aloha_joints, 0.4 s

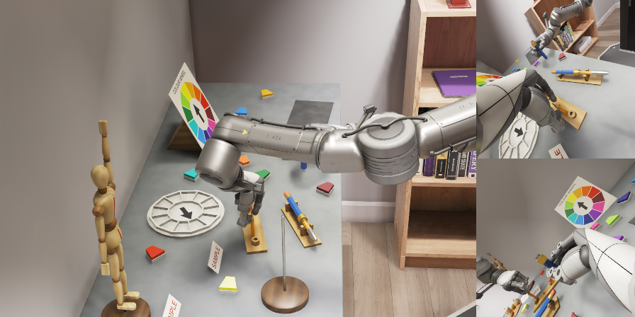R joints 5 -1 -20 102 43 -19 49, 637 18 103, 32 95 3, 95 -32 4, 8, tips 16 37 134, 25 61 136, 7 61 135, -10 60 131. L joints 65 45 -60 54 115 -81 -87, 715 291 74, 0 0 -100, 21 98 0, 10, tips 17 -32 122, 18 -70 124, 7 -47 80, -11 -44 71. Torso joints 762. Base. Camera 400 1544 1025, 22 -82 -52, -97 -23 -5
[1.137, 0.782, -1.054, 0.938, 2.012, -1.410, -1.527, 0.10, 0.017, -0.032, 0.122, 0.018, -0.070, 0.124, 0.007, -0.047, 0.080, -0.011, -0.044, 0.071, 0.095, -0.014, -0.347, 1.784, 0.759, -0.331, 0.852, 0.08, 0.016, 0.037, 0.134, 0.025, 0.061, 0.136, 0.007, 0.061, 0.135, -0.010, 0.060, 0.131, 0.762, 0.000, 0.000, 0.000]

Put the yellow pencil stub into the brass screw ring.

[1.124, 0.752, -1.082, 0.887, 2.021, -1.384, -1.575, 0.10, 0.016, -0.032, 0.122, 0.018, -0.070, 0.124, 0.007, -0.047, 0.080, -0.011, -0.044, 0.071, 0.095, -0.013, -0.348, 1.784, 0.760, -0.330, 0.851, 0.00, 0.012, 0.062, 0.124, 0.023, 0.046, 0.130, 0.007, 0.056, 0.133, -0.011, 0.057, 0.130, 0.762, 0.000, 0.000, 0.000]
